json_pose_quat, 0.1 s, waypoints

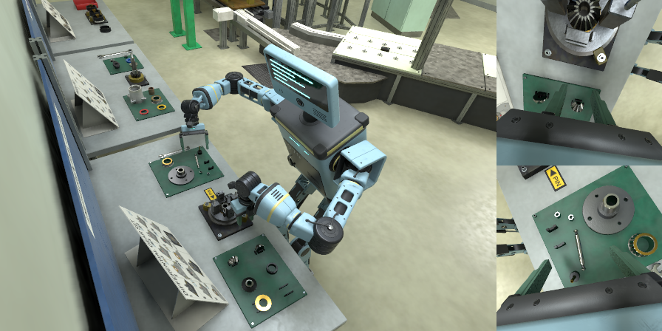R 462 -392 72, 13 46 -88, 96 -26 1, 110. L 478 133 109, 0 0 -100, -100 0 0, 44. Base. Camera 899 770 1134, -40 -60 -69, -86 51 5
{"right": {"position": [0.462, -0.392, 0.072], "rotation": [0.144, -0.770, -0.590, -0.198], "gripper": 0.110}, "left": {"position": [0.478, 0.133, 0.109], "rotation": [0.000, 0.706, -0.708, 0.003], "gripper": 0.044}, "base": [0.000, 0.000, 0.000]}

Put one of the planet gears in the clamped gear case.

{"right": {"position": [0.462, -0.391, 0.072], "rotation": [0.146, -0.767, -0.591, -0.202]}, "left": {"position": [0.466, 0.202, 0.078], "rotation": [0.001, 0.706, -0.708, 0.002], "gripper": 0.056}, "base": [0.001, 0.000, 0.001]}
